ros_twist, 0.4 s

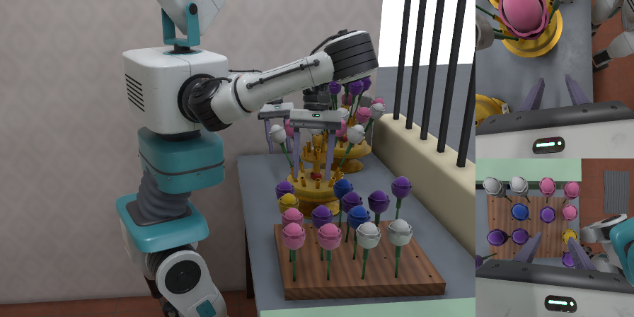R 307 -256 243, -20 -22 -95, -83 56 5, 70. L 479 179 142, -11 -40 -91, -96 27 -1, 54. Base. Camera -320 -1118 704, 41 84 -36, 89 -45 -3

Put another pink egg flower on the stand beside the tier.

right_twist: {linear: {x: -0.128, y: -0.070, z: -0.037}, angular: {x: -0.09, y: 0.01, z: -0.70}}
right_gripper: {position: 0.070}
left_twist: {linear: {x: 0.000, y: 0.000, z: 0.000}, angular: {x: 0.00, y: 0.00, z: 0.00}}
left_gripper: {position: 0.054}
cmd_vel: {linear: {x: 0.000, y: 0.000}, angular: {z: 0.000}}
